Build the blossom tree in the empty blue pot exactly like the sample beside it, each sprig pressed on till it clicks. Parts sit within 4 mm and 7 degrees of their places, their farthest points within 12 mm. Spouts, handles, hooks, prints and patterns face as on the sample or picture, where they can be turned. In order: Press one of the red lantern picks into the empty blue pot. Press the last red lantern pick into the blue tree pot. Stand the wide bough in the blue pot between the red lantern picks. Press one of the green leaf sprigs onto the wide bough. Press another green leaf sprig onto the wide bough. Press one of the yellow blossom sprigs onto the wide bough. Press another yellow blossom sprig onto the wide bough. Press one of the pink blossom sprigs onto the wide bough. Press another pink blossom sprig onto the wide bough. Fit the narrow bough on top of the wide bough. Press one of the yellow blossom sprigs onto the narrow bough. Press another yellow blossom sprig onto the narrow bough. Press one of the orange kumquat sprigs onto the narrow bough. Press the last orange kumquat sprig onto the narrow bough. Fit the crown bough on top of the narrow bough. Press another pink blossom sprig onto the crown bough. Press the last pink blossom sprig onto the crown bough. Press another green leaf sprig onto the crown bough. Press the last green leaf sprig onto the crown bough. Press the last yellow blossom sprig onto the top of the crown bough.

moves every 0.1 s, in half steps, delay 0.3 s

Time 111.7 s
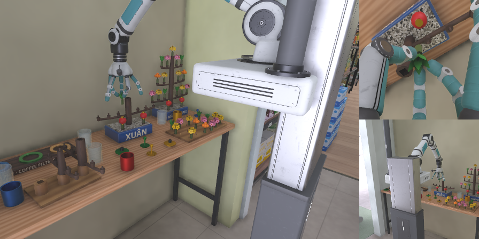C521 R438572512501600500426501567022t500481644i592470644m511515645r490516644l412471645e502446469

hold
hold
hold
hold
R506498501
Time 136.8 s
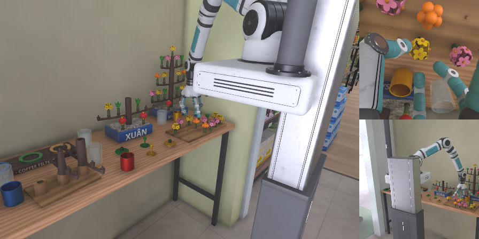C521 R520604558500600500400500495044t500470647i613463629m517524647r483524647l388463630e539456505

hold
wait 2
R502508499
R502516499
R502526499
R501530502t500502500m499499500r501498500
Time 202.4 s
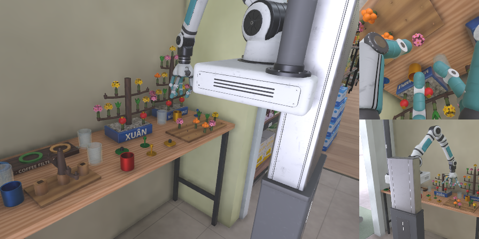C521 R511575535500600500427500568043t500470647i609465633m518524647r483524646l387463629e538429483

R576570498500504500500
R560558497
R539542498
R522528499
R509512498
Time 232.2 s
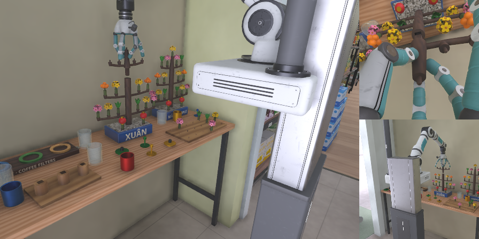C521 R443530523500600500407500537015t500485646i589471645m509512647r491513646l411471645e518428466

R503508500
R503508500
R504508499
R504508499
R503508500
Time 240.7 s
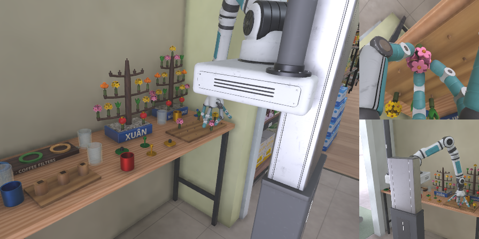C521 R550611543500600500429500571032t500476646i613463629m514520647r486520647l388464630e555453507

R498462497t500530480i493503506m483478483r516478483l507502506
R477434490t500529480m483478483r515478483l506502505
R454414482i494502505l506502505
R434406475t500526482i494502505l506502505
R421404472t500525483i494502504l506502504
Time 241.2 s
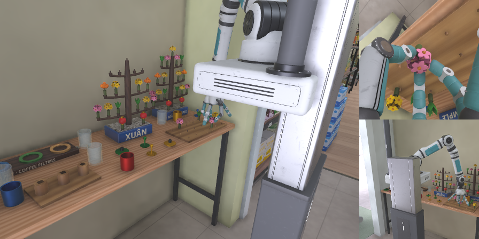C521 R550608543500600500429500571025t500480645i609464632m513517645r488517645l392464633e555450506

R414406470i494502504l506502504
R413410468
R411412469t500524483i495502503l505502503
R410414470
R408416472i495501503m485479483l504502502
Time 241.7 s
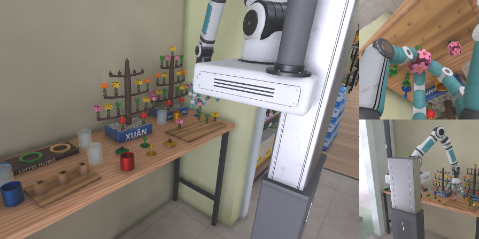C521 R529581536501600500429500571022t500482644i599468640m511516645r489516644l401468640e546431490

R407416473i496501502l503501502
R404418472l503501502
R403420471
R401422472i498501501l501500500
R401424472
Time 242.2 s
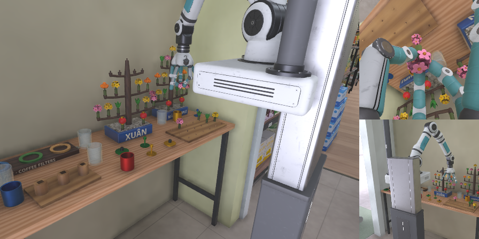C521 R504558528501600500429500571021t500482644i593470644m511516645r489516644l406470643e540420472

R400428473
R398430474i498501501r514480485l502501501
R395434477
R392440476
R387450480
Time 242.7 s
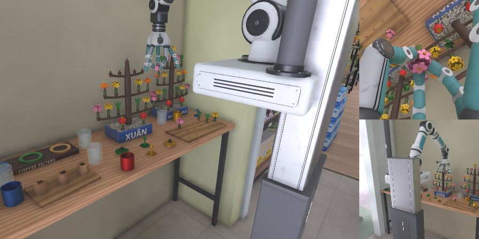C521 R476538520501600500429500571021t500482644i591471645m511516645r489516644l408470644e535416461

R388462484
R400488493
R420512500
R449524506
R476522508
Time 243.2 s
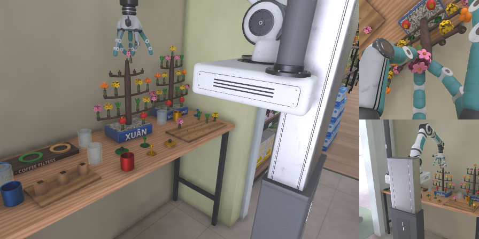C521 R445525515501600500429501571021t500482644i590471645m511516645r489516644l410471645e524421460

R495512506
hold
hold
hold
R503498500
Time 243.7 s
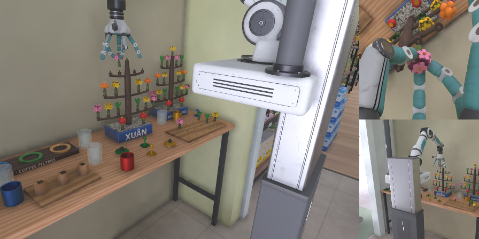C521 R435530516501600500429501571021t500482644i590471645m511516645r489516644l410471645e514429463

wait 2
R507498502
Rt500524484m485479483r514479484l501500500
hold
R503498500
hold
R503500500
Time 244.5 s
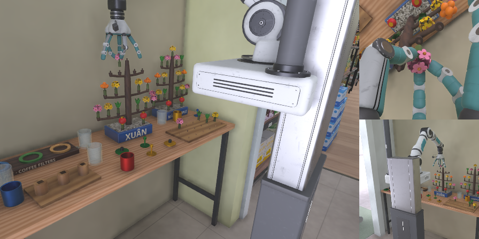C521 R435530516500600500429500571021t500482644i590471645m511516645r489516644l410471645e515429463

R502504499
R503508498
R503510498
R503510500
R503508500
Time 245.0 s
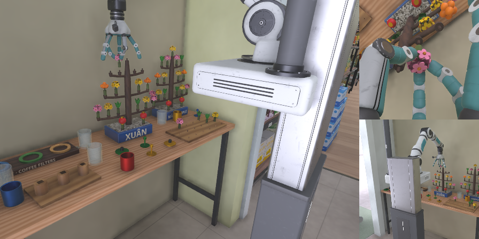C521 R435530516500600500429500571021t500482644i590471645m511515645r489516644l411471645e514430463

R503508500
R503508500
R503510500
R504510499
R504512499
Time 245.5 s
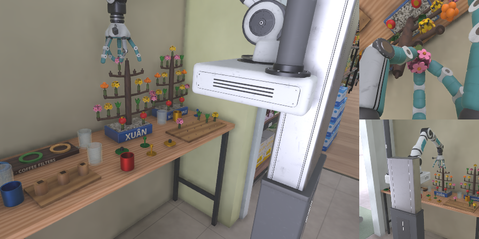C521 R435533516500600500429500571021t500482644i590471645m511515645r489516644l411471645e514430464

R502508499
R500508497
R499512496
R500514497
R502516499
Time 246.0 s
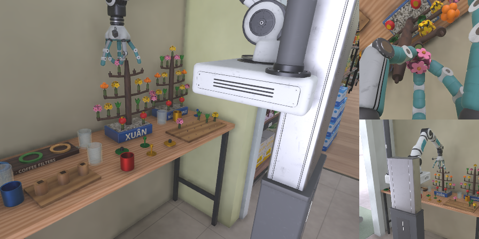C521 R435536515500600500429500571023t500481644i590471645m512516645r489516644l411471645e513431464

R502520499
R503522498
R506524498t500528480r515479484
hold
hold
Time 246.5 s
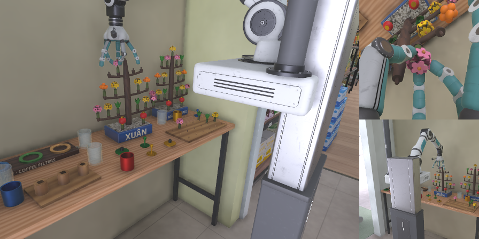C521 R434536515500600500429500571025t500480645i590471645m513516645r488516645l411471645e512432464

R508518504t500515492m491488493r508488493
R509514506t500500501m500499500r500499500
R511510504t500499500m500499500r500499500
R510506503m500500499r500499500
R507502502t500500499m500500499r500500499
R507496502
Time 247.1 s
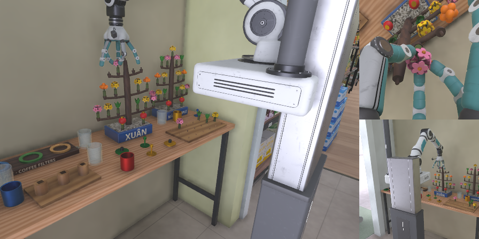C521 R434536515500600500429500571028t500479645i590471645m514518645r487518645l411471645e512432464

R507494502t500497500i502499499m502503500r497504500l498500499
R506490501t500494501i512496493m503505501r496505501l488496493
R504478499t500492501i514495491m504506501r496506501l484495491
R507462500t500495501i514495491m502504501r497503501l484495490
R519442496i512496491l488496491
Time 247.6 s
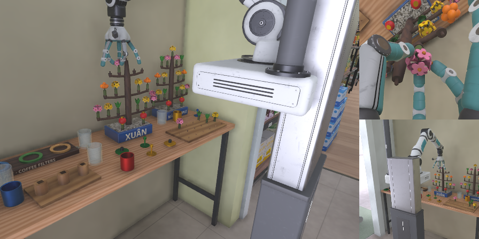C521 R435536516500600500429500571034t500475645i591471645m515520645r485521645l410471645e513432464

R535430493i510497492l492497493
R560448497l494498495
R580482507500498500500t500501500i504499496m500499500r501500500l496499496
R590524520t500503499i501499499m499498499r501499499l499500499
R595554529500496500500t500501500i501499499m500499500r500500501l500500499
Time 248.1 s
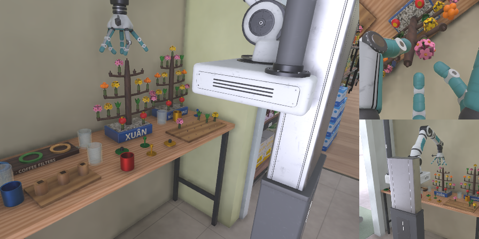C521 R440523515500600500429500571046t500469646i610464632m518525646r482525646l390464632e518426461

R591574534t500503499m498498499r501498499l498499498
R585584533500496500500t500506498i495502504m496495498r504495498l500499500
R580588533t500499501i500501500m500501501r500500501l497499497
R577590535502496499500i501500499m501502501r499501501l497499497
R574592535502496499500
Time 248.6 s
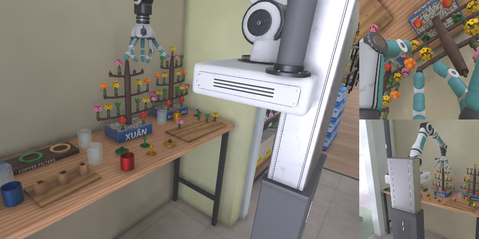C521 R463535521499600500427500569042t500472646i613463629m517523646r483524646l390464632e529420462

R571596534l496499496
R568596534500498500500
R565598533500496500500
R563598533
R563598533502498499500
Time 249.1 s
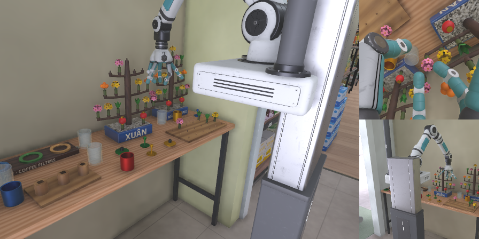C521 R483561531500600500425500566043t500470647i612464629m517524646r482524646l390464631e529425473

R560598533502498499500
R557598529501496502500
R548586527
R538570521
R524550512502500499500
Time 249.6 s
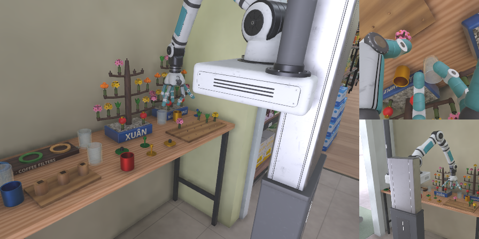C521 R499588540500600500423501564044t500470647i612464629m517524646r482524646l389464631e529439489

R514532505
R506514501
hold
R502498499
hold
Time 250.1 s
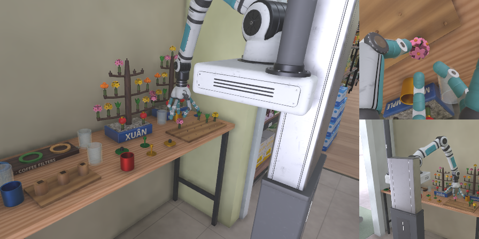C521 R507603544500600500423500563044t500470647i612464629m517524646r482524646l389464631e530452499

hold
hold
R500498497
hold
R499498498
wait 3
R502506499
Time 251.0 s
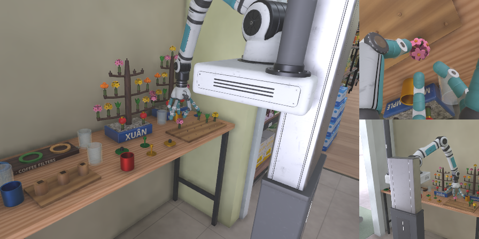C521 R507603544500600500423500563044t500470647i612464629m517524646r482524646l389464631e530452499

R503516500500498500500
R503526500
R502530499t500502500m499499500r501499500l498499498
R502526499t500503499
R502518499t500508497i497501503m496495498r504495498l500500499
R502508499t500503500i501500500m499498500r501498500l498500498
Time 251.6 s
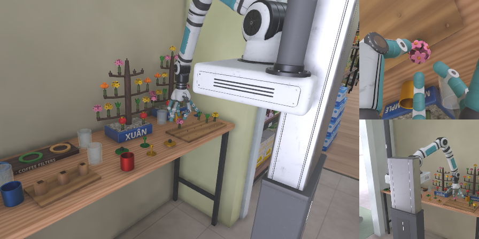C521 R507606544500600500422500563044t500470647i612464629m517524646r482524646l389464631e529455500

R502502499t500504501m498496501r503496501
R502500499m497495501r502498501
Rt500504500m498497500r503497500
Rt500501500r504495500
R502494499t500512494i499500500m494492495r507491495l498499498
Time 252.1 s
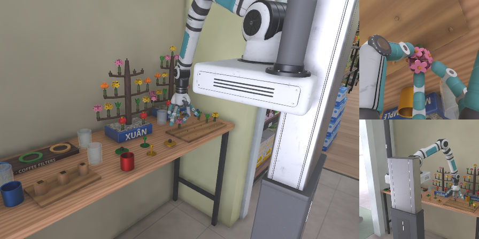C521 R507611544500600500422500563035t500476646i612464630m515521646r485521646l391465632e528459502

R502482499t500523486i497501502m487483488r512483488l501500501
R498464497t500525484i494502505m486482487r513482486l505501504
R486438491t500520488i494502505m489485490r510485490l507502505
R471414485t500520488i496501503m489485490r510485490l507502505
R458398477i498501502l506502505
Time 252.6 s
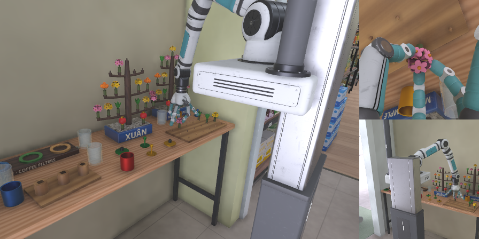C521 R507610545500600500422500563027t500479646i609465633m513518646r487518646l391465633e529458501

R450394473t500520487m489484489r511484489l506502504
R445394474t500523485i499500500m487482487r513482487l506502504
R442394473t500525483m486480486r514480485l504501502
R441394475t500526482i498500501m485479485r514479484l504501502
R439396476i495501503l504501502
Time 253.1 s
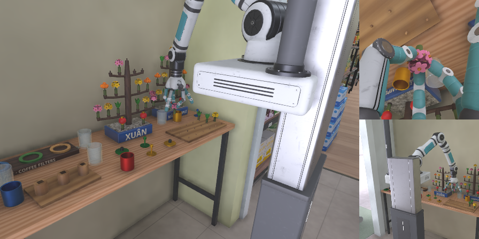C521 R498588540500600501422500563023t500482644i600468640m512516645r488516645l400467640e528441490

R439398476i494502503l504501502
R438398477498498501500i496501502m486480485r514480484l504501502
R433400478i497501502
R430402480i496501502l503501501
R427406483
